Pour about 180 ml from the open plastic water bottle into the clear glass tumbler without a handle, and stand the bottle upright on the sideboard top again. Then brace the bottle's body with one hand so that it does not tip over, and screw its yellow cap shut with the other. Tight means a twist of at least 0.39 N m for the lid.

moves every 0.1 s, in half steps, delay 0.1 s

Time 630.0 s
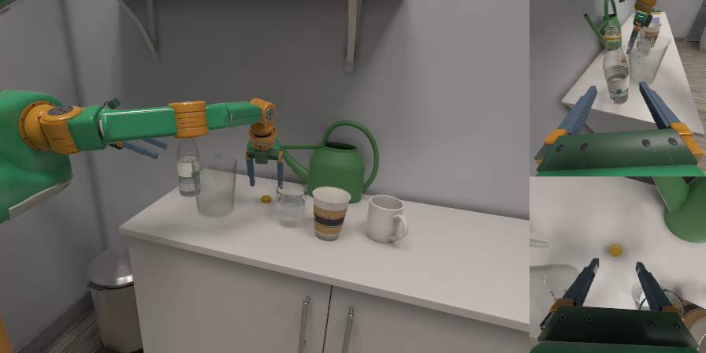C522 R504594467507595532598500479052e465536410 L429577480593538500500500400080e323561476

R498528513504500498500 L524518500
R499536516504500498500 L536524501
R497540518506500499500 L546530500
R499538516 L552532499
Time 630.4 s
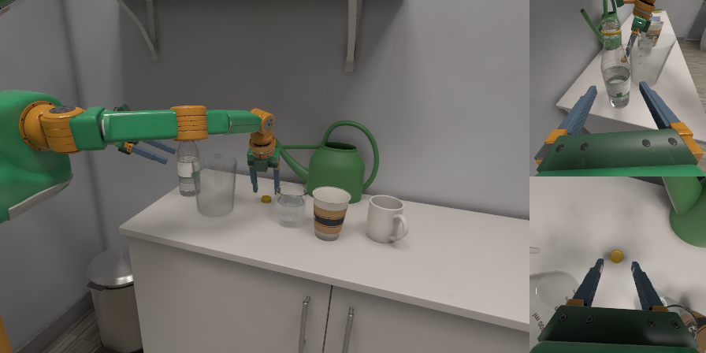C522 R504602471507593535598500479052e464540413 L437582481593538500500500400080e331563475

R498528513 L550532498
R497518508 L546528500
R496510502 L540522501
R496504499501500498500 L534516500
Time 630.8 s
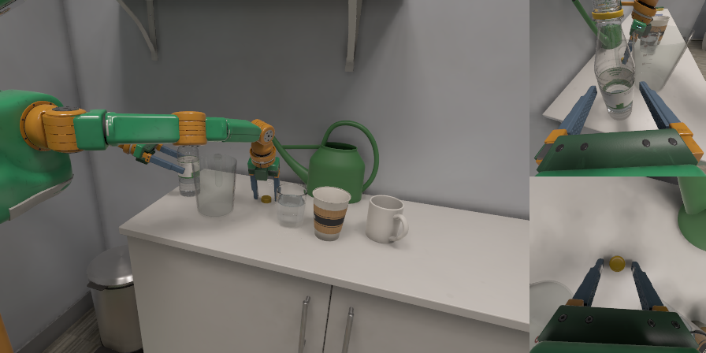C522 R505607473507593535598500479052e463543418 L449588481593538500500500400080e342564472

L527510499
L517508500
L510506500
L506502499
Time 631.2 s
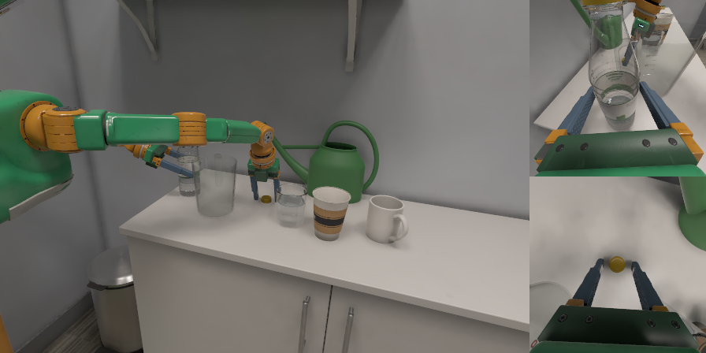C522 R505607473508593536598500479052e463543417 L454591481593538500500500400080e348564469

L501500498
hold
hold
hold
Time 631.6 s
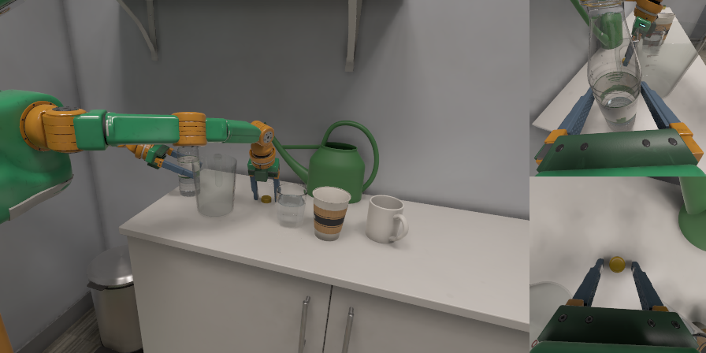C522 R505607473508593536598500479052e463543417 L454591481593538500500500400080e349564469

hold
hold
hold
R495498497500500500460 L495498497498500499460
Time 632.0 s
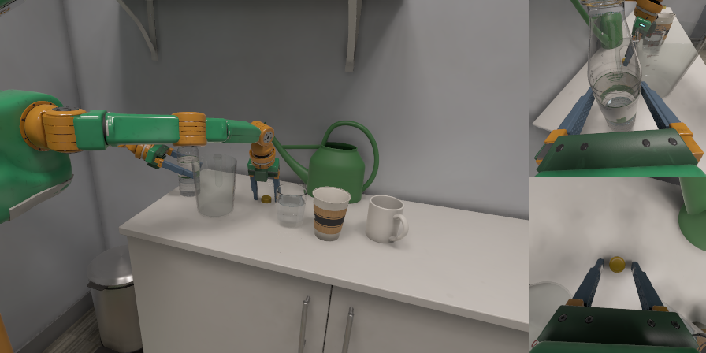C522 R505607473508593536598500479052e463543417 L454591481593538500500500400080e349564469

R495498497500500500460 L495498497498500499460
R496498499500500500460 L497498498500500500460
L498498496502500501490
R495496497 L497498498501500498490
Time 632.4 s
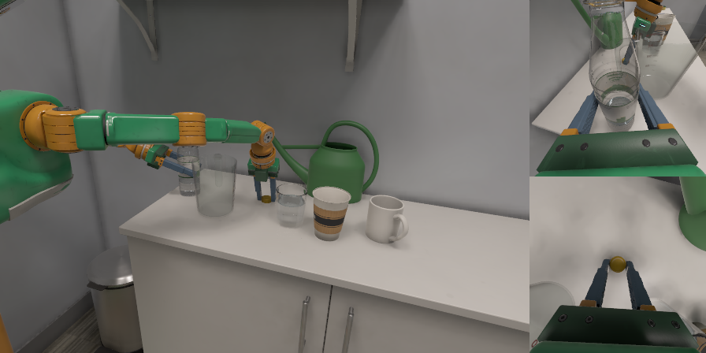C522 R505607473507593536598500479030e462543418 L454591481593538500500500400060e349564469

R494486498 L497498498501500498490
R494470498
R490454498500498500500
R485438497500494500500
